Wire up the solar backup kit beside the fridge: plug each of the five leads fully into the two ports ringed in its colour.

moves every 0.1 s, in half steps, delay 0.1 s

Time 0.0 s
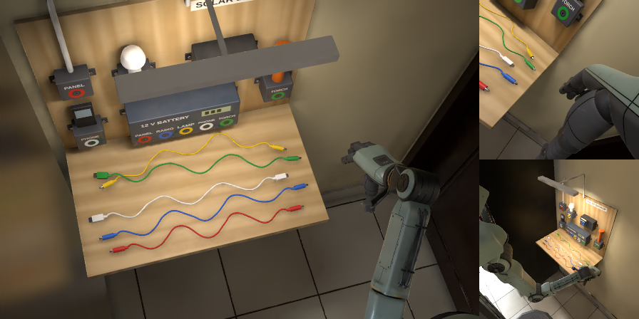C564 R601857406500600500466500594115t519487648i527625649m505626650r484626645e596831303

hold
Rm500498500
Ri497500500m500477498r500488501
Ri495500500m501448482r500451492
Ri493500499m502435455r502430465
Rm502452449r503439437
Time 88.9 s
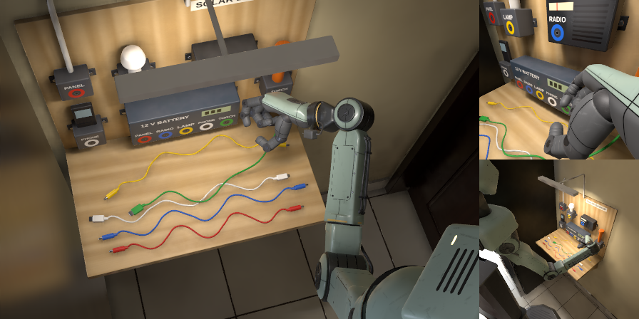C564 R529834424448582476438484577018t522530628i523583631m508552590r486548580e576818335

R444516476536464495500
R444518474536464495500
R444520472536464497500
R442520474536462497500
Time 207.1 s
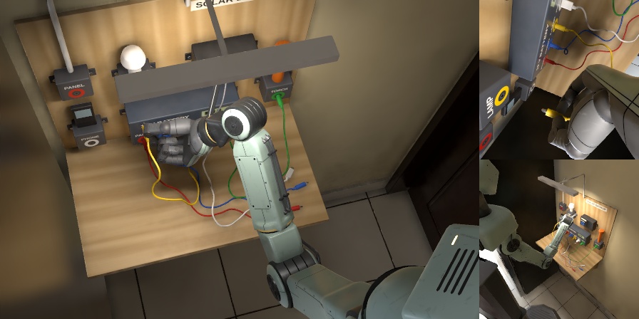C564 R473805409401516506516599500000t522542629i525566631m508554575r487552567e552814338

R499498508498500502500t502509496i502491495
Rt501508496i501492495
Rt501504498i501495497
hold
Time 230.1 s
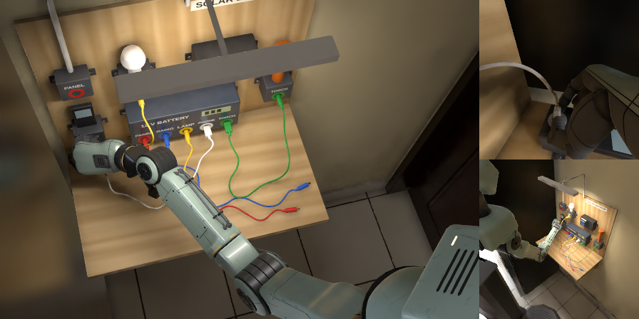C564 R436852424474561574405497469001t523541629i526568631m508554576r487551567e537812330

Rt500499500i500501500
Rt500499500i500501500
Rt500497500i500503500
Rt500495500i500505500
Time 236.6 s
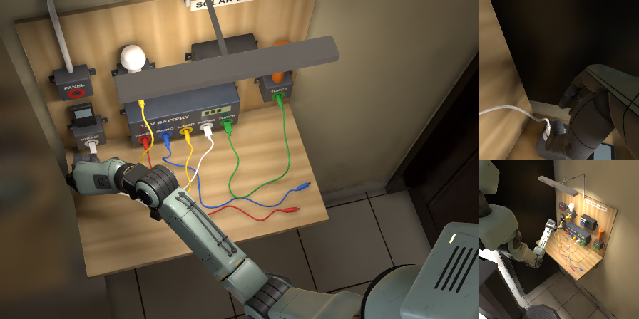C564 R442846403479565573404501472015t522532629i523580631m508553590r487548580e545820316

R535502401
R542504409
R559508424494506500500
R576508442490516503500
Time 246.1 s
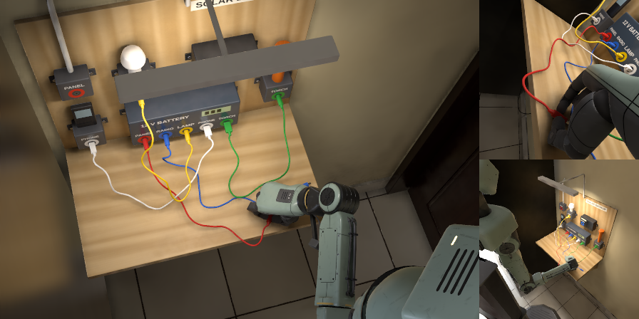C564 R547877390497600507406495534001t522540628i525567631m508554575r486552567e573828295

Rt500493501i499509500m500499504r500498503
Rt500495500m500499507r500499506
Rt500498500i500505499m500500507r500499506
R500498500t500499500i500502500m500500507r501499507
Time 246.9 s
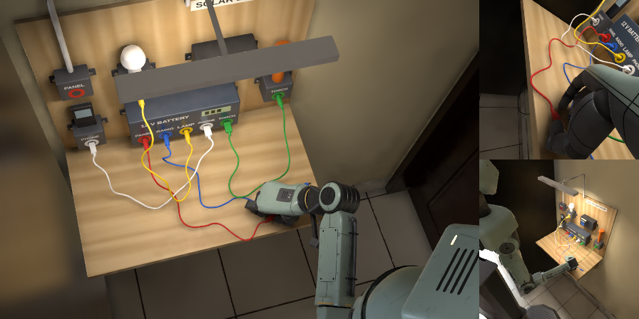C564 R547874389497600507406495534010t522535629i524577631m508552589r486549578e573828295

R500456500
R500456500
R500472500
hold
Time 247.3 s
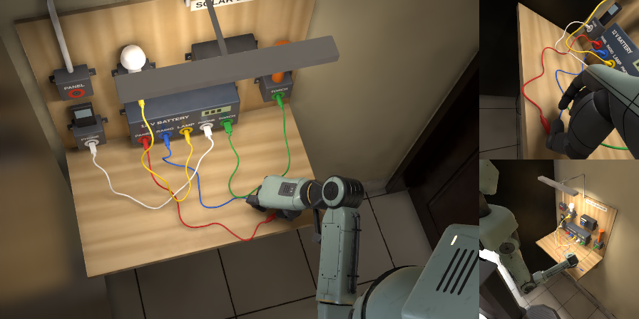C564 R547866389497600507406495534010t522536629i524577631m508552589r487548580e573828296

hold
R498502502496516498500t500498500i500502500
R496502504492532497500t500495500i499505499
R496502504490542497500t500492500i499508499
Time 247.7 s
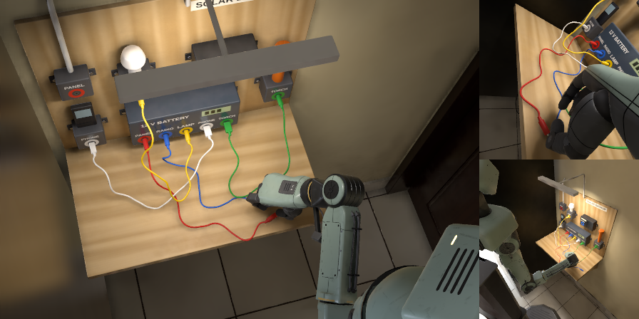C564 R547865390499600505409497542011t522535628i524578631m508552589r487548580e573828295

R498502504490546497500
R498502502490548497500
R498502502492550497500
R500504502492548497500
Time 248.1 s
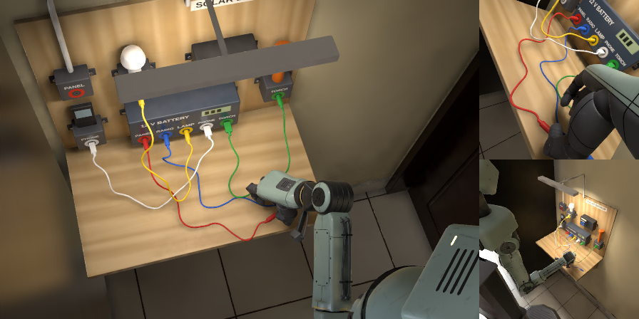C564 R546865390501600496430504571022t522528628i523585630m508552589r487548580e573828291

R500502502494546496500
R500502500494548496500
R500502500496548498500
R502500500498546498500
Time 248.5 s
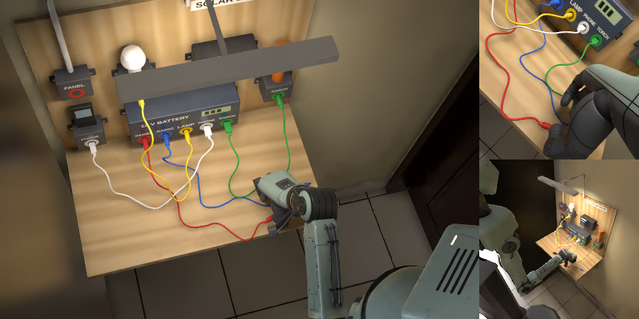C564 R546866390501599490461510592022t522528628i523585630m508552589r487548580e573828288

R502502498498544498500
R502502498498546500500
R500500498500546500500
R500500498502546500500
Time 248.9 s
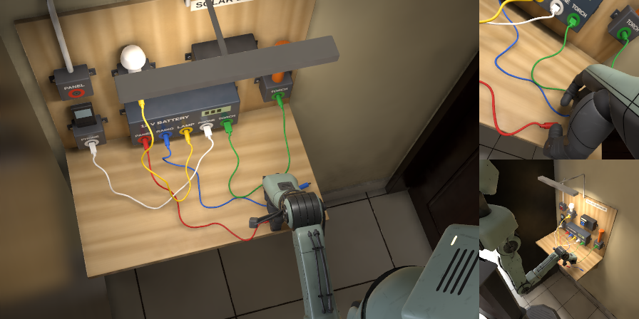C564 R547866390497599489496511599022t522528628i523585630m508552589r487548580e574828286

R502502498502546500500
R502502496502544502500
R500500496504544502500
R502502494506546502500
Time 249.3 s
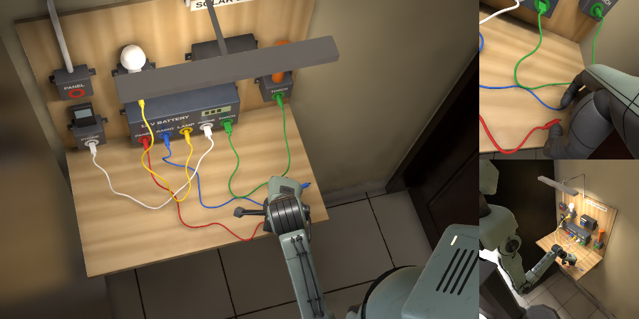C564 R547866389494599491526510596022t522528628i523585630m508552589r487548580e575828286

R502502494506548502500
R501502492506548502500
R499502492508548501500
R499502490508548501500
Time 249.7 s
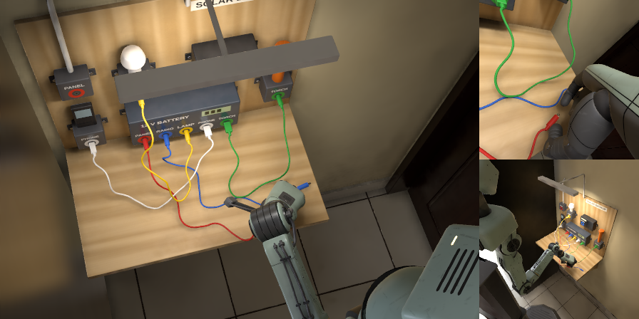C564 R547867388491600500559506580022t522528628i523585630m508552589r487548580e575828286

R501500490510548501500
R501502490512548501500
R501500488512548501500
R501500488512548501500
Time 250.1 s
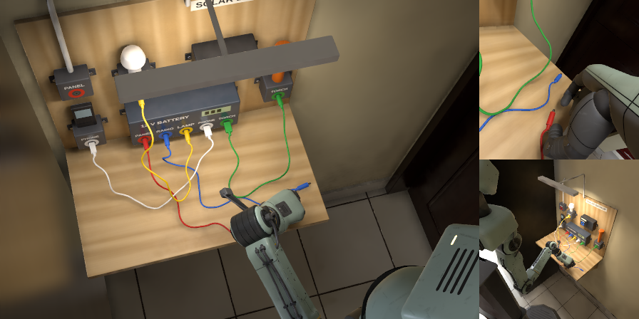C564 R547867387491599512585501553022t522528628i523585630m508552589r487548580e574828289

R501500488514548501500
R499502486514546499500
R499500488514542499500
R499500490510534499500
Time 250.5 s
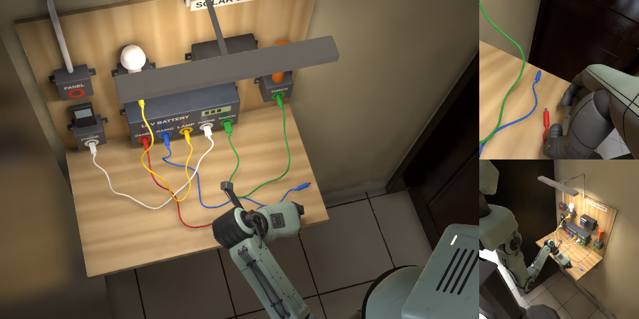C564 R548867384499596527599497515022t522528628i523585630m508552589r487548580e570828293

R499500492508524499500
R500500496504514500500
hold
hold
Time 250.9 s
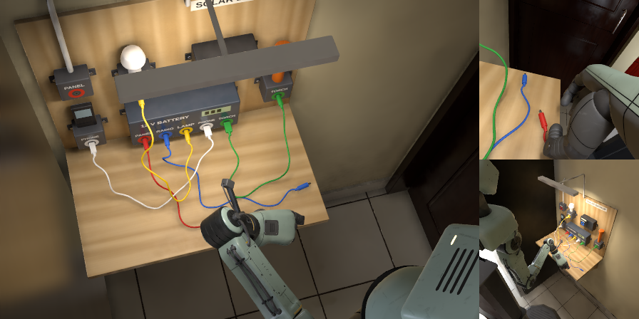C564 R548867383504595531600496498022t522528628i523585630m508552589r487548580e569828295

R501508508
R501518516
R499526520
R500530522
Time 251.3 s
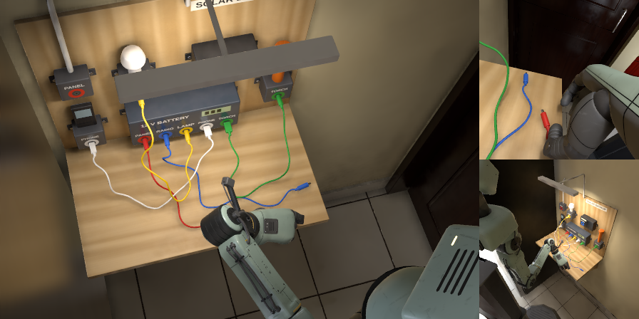C564 R548869384504595531600496499022t522528628i523585630m508552589r487548580e568828296

R501530516
R501528510500500502500
R500522504
R500514502
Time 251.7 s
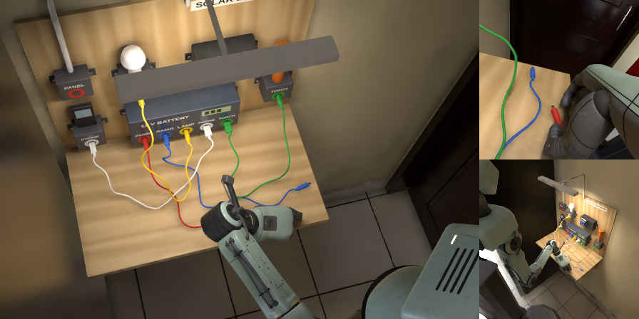C564 R548876388503595531600497498022t522528628i523585630m508552589r487548580e567827298

R500506500
R500502500
Rt500501500i500499500
Rt500504501i500496501
hold
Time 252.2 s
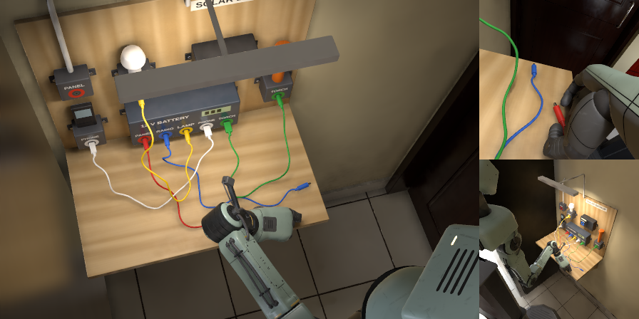C564 R548877388503595531600497499022t522528628i523585630m508552589r487548580e567827298

Rt500504500i501495500
Ri501495500
Rt500502500i501495500
Rt499502500i500495500
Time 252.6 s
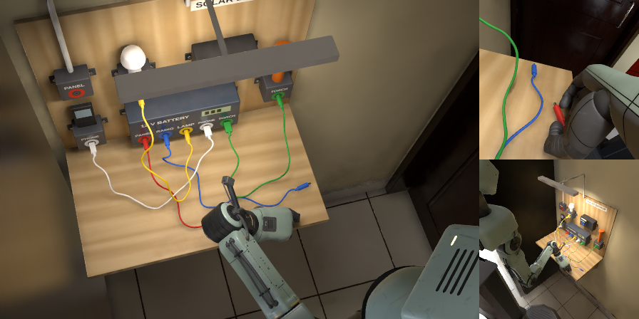C564 R548877388503595531600497499015t523532628i523579631m508552589r487548580e567827298

Rt499503501i500495500
Rt499504500i500495500
Rt500504500i501495500
Rt500504500i501495500
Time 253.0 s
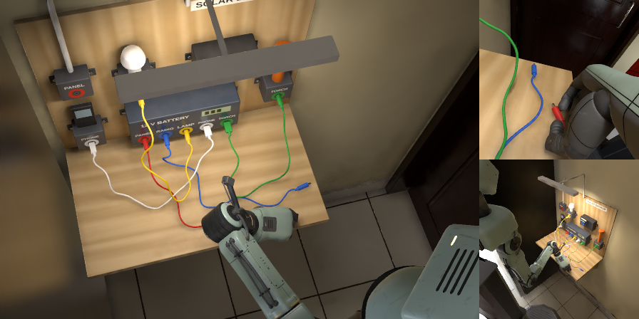C564 R548877388503595531600497498009t522535629i524573631m508552589r487548580e567827298

Rt500498500i501494500
Rt500500499i500498499
Rt500504498i500496497m500500498r500500497
Rt500509497i501494495m500500496r500500496
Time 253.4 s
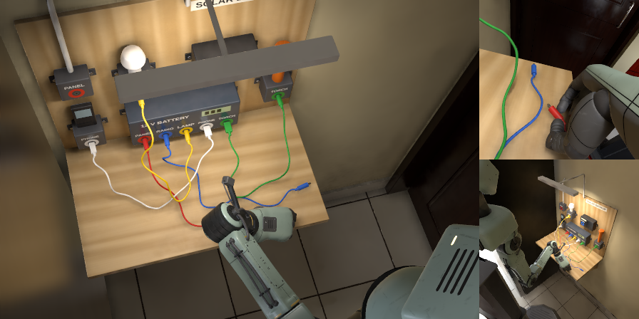C564 R548878388503595531600497498006t523536628i525568631m508552589r487548580e567827298

Ri501495497
R500498500t500504500i500497500m500500496r500500496
R500494500i500498501m500500496
R500488500i500497500m500500496r500500497
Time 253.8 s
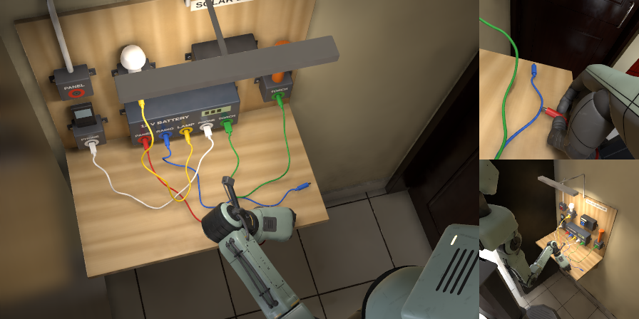C564 R548877388503595531600497499000t523541627i525566630m508552584r487549575e567827298

R500480500t501504499i501496498m500500496r500501497
R500474500i501495498m500500496r500501497
R500468500r500501497
R500466500t500505499m500501497r500501497
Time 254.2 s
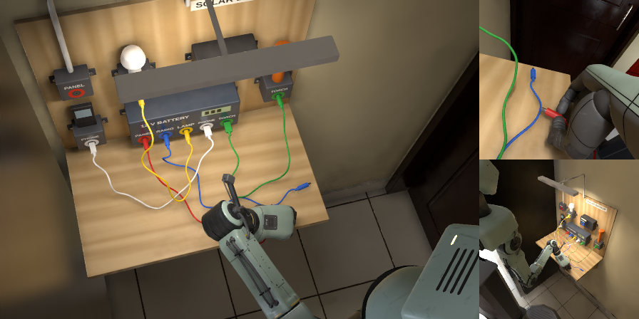C564 R548872388503595531600497499000t523541628i525565630m508552579r487549571e567827298

R500478500
Rm500501498r500501498
hold
hold
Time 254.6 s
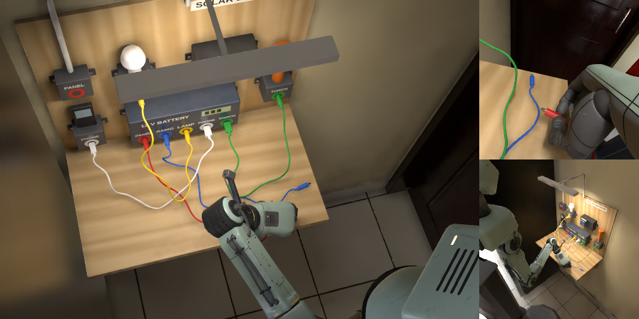C564 R548869388503595531600497499000t522541629i525566631m508554576r487551568e566827299

R480476505502500504500
R459454511503498512500
R436450509506494522500r500501500
R424454501510490529500
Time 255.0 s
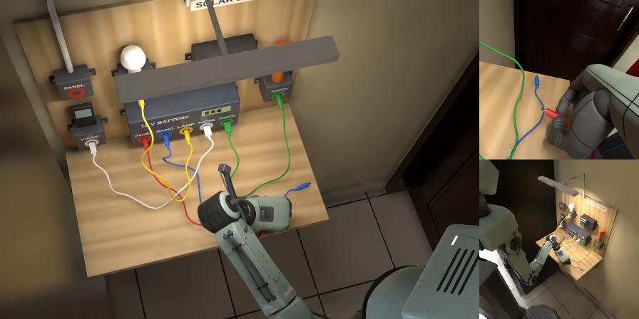C564 R542862390497594533600504500000t522541629i525566631m508554576r487551568e565827301

R417454496511488535500t501505497
R417456492509490537500t501506497i501494497
R419456492507490538500t501507496i501493496
R417454490505490536500t501508496i501492496
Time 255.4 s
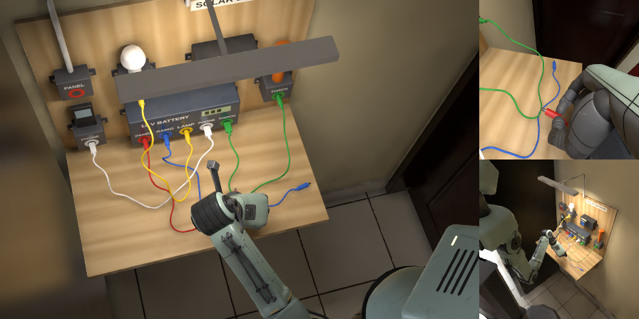C564 R520850389467586539594532510000t522541628i525566631m508554576r487552568e563827301

R417452490502492534500t502509496i502491495
R419452490500492534500t502510495i502490494
R419450490498492532500
R419448490496492528500t502511495i502489494
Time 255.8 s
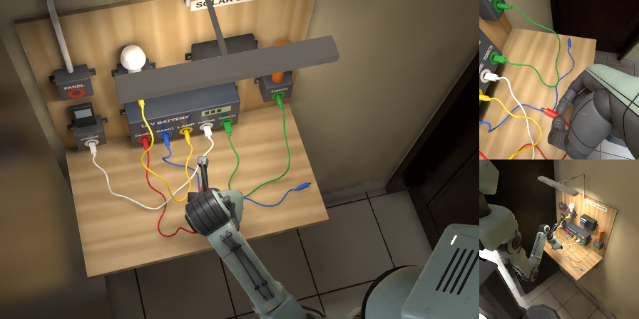C564 R503840387447576538584552515000t523541628i525565631m508554576r487552568e560826303

R419446494494490528500
R422446498494490527500
R422446504492492527500
R420446506492490527500
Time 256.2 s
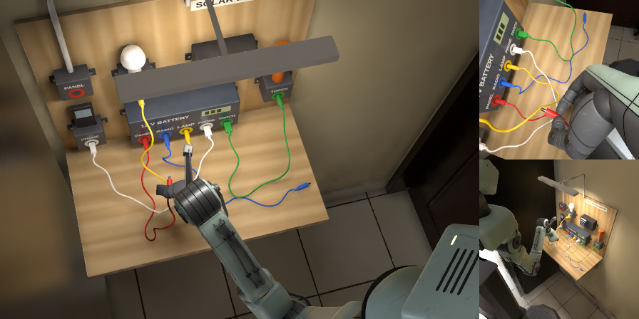C564 R484828385430565531571568517000t523541629i525565631m508554576r487552568e552824310

R421446512492490525500
R421446518490490523500
R421448524488488523500
R422450532486488523500
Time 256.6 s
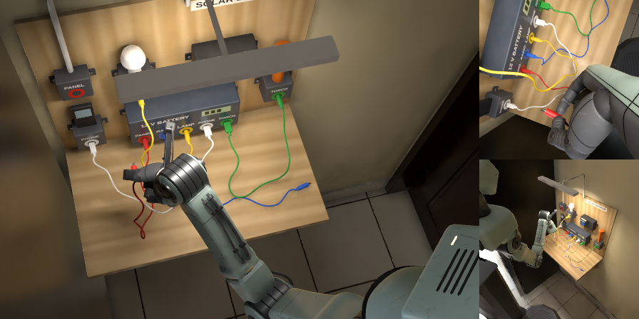C564 R465815388418553521556581516000t523541629i525565631m508554576r487552568e542819320

R425452539485490521500
R427454545485490519500
R435458551485490519500
R446464556487492517500
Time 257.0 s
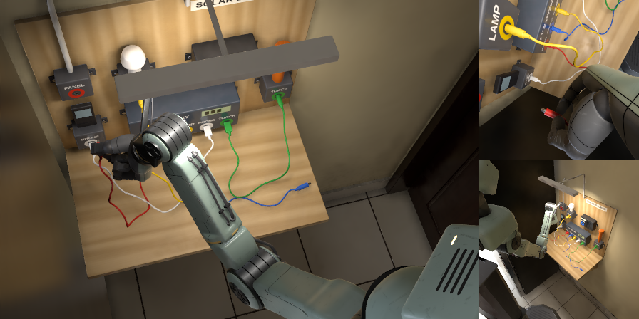C564 R448804396409541509542590511000t523541629i525565631m508554576r487552568e533809333

R464476553493496511500
R479488544496498506500
R492496527
hold
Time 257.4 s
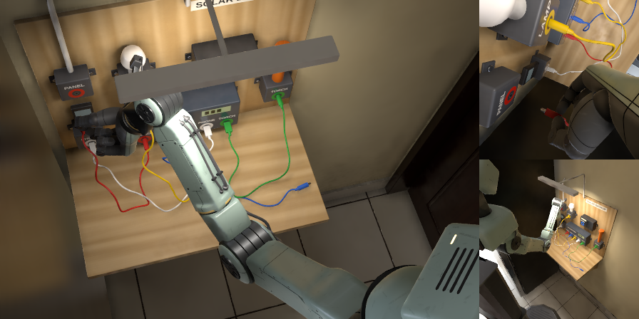C564 R440799406406535504535593507000t523541629i525565631m508554576r487552568e528801343

Rt502510496i502491495
Rt501507497i501494497m500501499r500500499
R498500502t501506498i501495498
R495500514i501495497
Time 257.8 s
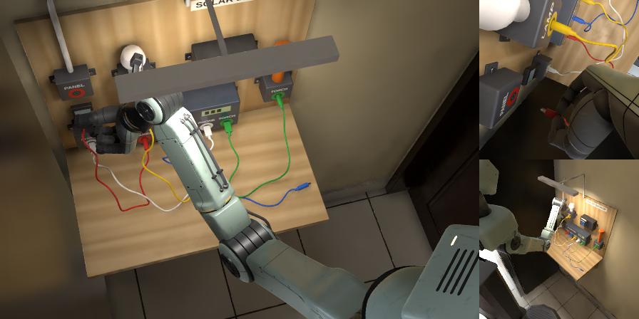C564 R440799407406535504535594507000t523541629i525565632m508554576r487552567e528800344

R494500528498498500500
R493502537
R491500541500498500500
R492500533
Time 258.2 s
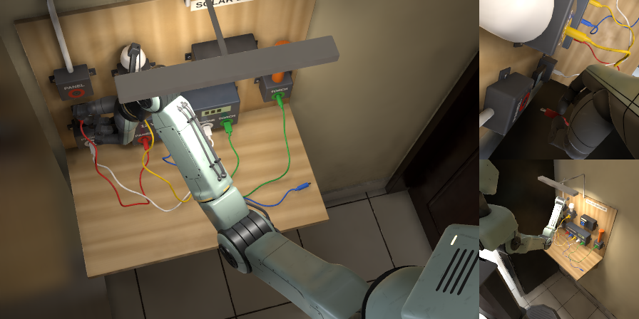C564 R439800413406535502535594507000t523542629i525565632m508554575r487552567e527797347

R494500525t502506497i501493496r500500501
R495500516t502505498i501494497
R497498512
R499500510
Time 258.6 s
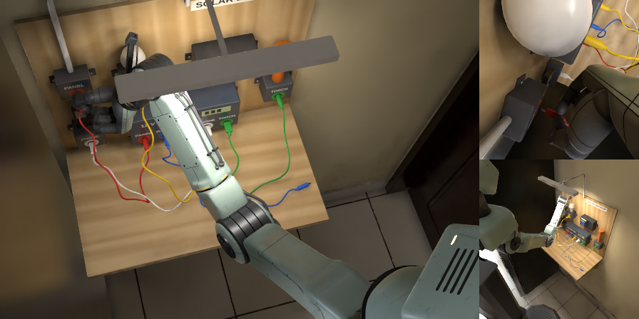C564 R437800418406534502534594507000t523541629i525565632m508554575r487552568e526793351

R499500510
R499500510
R499500508
R498502506t501507497i501494496
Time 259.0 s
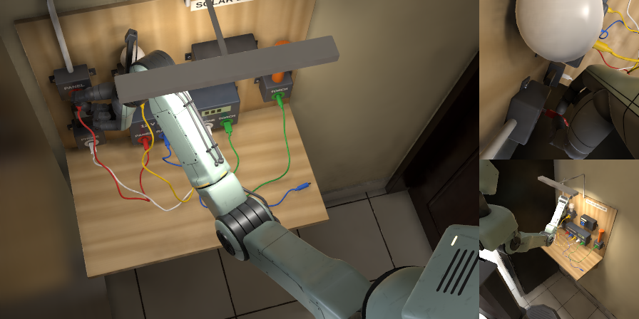C564 R437800420406534502535594507000t523541629i525565632m508554575r487552568e526792352

Rt501508496i501493495
Rt501509496i501492495
Rt502510495i502490494
R498500504t503513493i503487492m500499501
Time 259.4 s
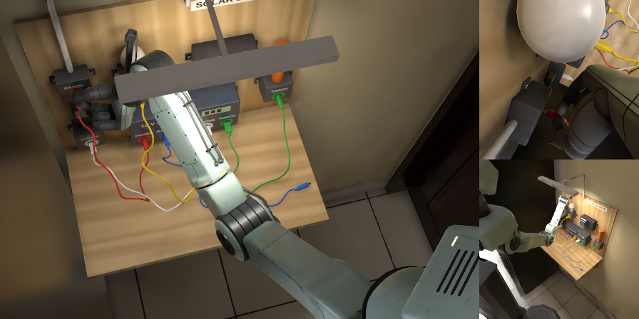C564 R437800420406534502535594507000t523541629i525566632m508554575r487552568e526792352

R499500508t504522488i505479486m500499502r500499501
R499498510t505528482i506474480
R499500512
R497500514t505529482i507473479m500501499r500501499
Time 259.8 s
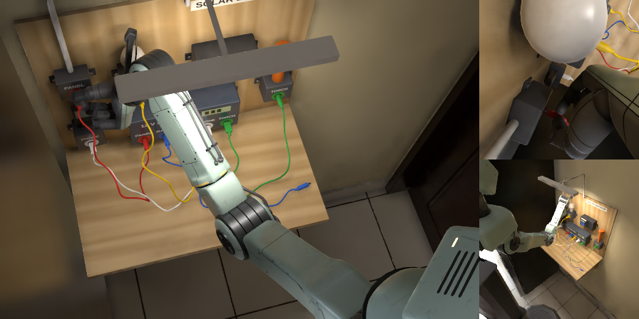C564 R437800421406535502535594507000t523542629i525566632m508553577r487551568e526791352

R497500516
R497502518
R495502520
R496502522
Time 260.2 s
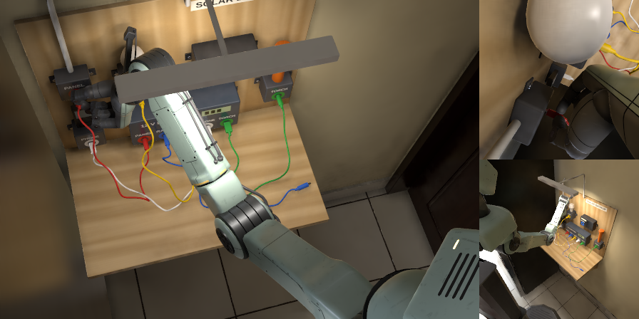C564 R436799422406534502534594507000t522543629i524566632m508554576r487552567e525790353

hold
hold
R499502508
R498500504t503521487i505478484
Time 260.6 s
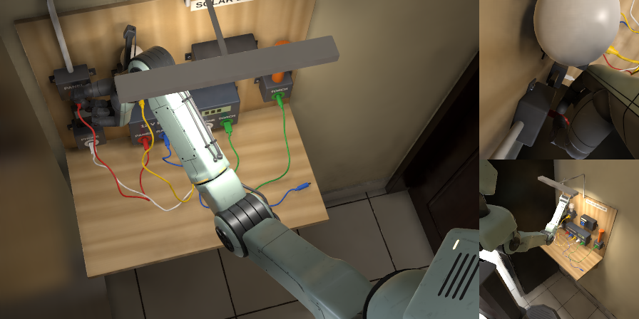C564 R436799422406534502534594507000t522543629i524566632m508554576r487552567e525790353

R498500502t501508496i502492495
Rt500499500i500501500
hold
Rt500499500
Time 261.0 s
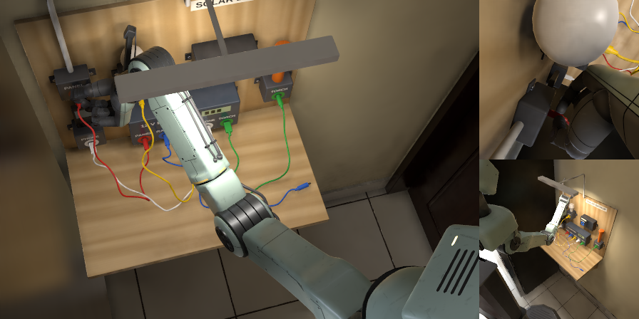C564 R436799422406534503535594507000t521542629i525567632m508554576r487552567e525790353

R498502502t500498500i499501500
Rt500496500i499503500
Rt500494500i499508499m500499504r500499503
Rt501495500i500506499m500498508r500499506
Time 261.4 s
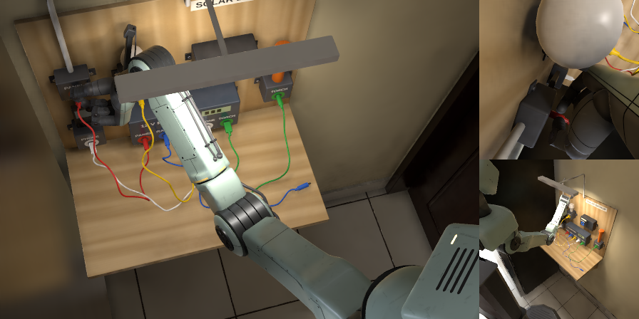C564 R436800423406534502534594507003t521540629i524569632m508554576r487552567e525790353

Rt501499500i500503499m500498509r500499506
Rt501502500i500499499m500499508r500499507
R502500496t500504500m500500506r500499506
R503500490t500499500i500502500r500498505
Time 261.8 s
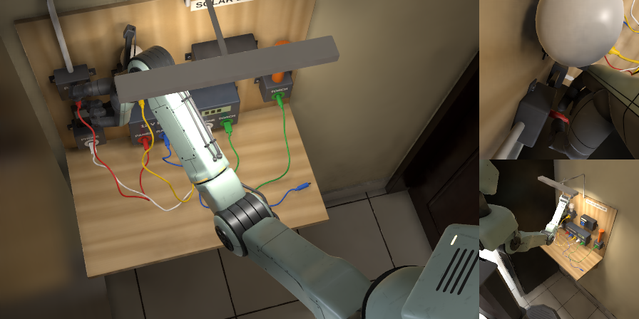C564 R436800422406534502534594507006t522538629i524573631m508552586r487550575e525790353

R507498483t500497500i500504500
R511498481
R519496481r500500501
R525492480m500500501
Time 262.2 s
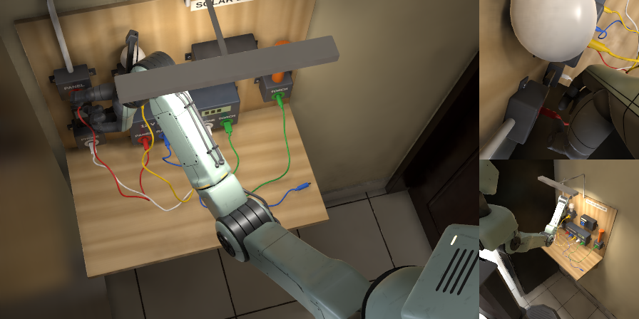C564 R438799419406534503535594507010t522536629i524577631m508552589r487548579e526792351

R529492478
R526494476
R515496483
hold
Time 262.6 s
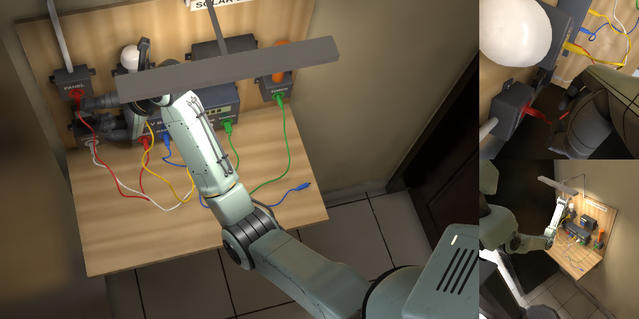C564 R444798414406534503535594507010t522536629i524577631m508552590r487549580e529797349

hold
hold
R510496471
R524492438t500498500i499502500
